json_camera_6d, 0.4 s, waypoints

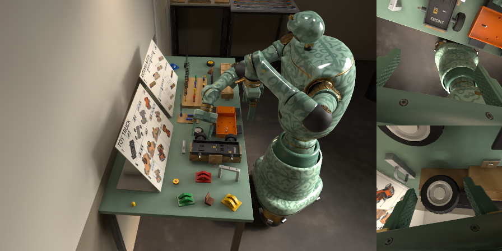R 61 49 1391, -22 97 -7, 96 23 13, 71. L 246 -71 1183, 0 75 66, -2 -66 75, 110. Base. Camera 1017, 0 -75 -66
{"right": {"position": [0.061, 0.049, 1.391], "rotation": [-0.139, 0.040, 0.989, 0.964, 0.232, 0.126], "gripper": 0.071}, "left": {"position": [0.246, -0.071, 1.183], "rotation": [-1.000, 0.014, -0.014, -0.020, -0.664, 0.748], "gripper": 0.110}, "base": [0.000, 0.000, 0.000]}

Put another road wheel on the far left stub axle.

{"right": {"position": [0.068, -0.032, 1.407], "rotation": [-0.094, 0.025, 0.995, 0.959, 0.272, 0.084], "gripper": 0.071}, "left": {"position": [0.246, -0.071, 1.183], "rotation": [-1.000, 0.014, -0.014, -0.020, -0.664, 0.748], "gripper": 0.074}, "base": [0.000, 0.000, 0.000]}
